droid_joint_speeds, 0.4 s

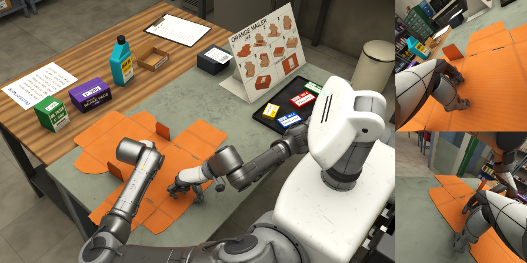R joints 29 32 -67 126 9 -69 59, 464 26 11, 1 22 -98, 85 51 12, 35, tips 13 13 124, 16 81 124, 6 47 80, -11 44 71. L joints 53 32 -62 95 53 -54 15, 655 2 19, -1 -2 -100, -57 82 -1, 48, tips 14 -20 134, 24 -84 135, 6 -85 135, -11 -85 131. Torso joints 712. Base. Camera -33 510 1087, 46 -51 -73, -75 -66 -1

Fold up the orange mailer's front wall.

[0.05, 0.00, 0.03, 0.06, 0.06, -0.07, 0.01, 0.81, 0.003, 0.014, -0.006, 0.000, 0.000, 0.000, 0.000, 0.000, 0.000, 0.000, 0.000, 0.000, 0.00, 0.00, 0.00, 0.00, 0.00, 0.00, 0.00, 0.50, 0.000, 0.003, 0.000, 0.000, 0.000, 0.000, 0.000, 0.000, 0.000, 0.000, 0.000, 0.000, 0.001, 0.000, 0.000, 0.000]
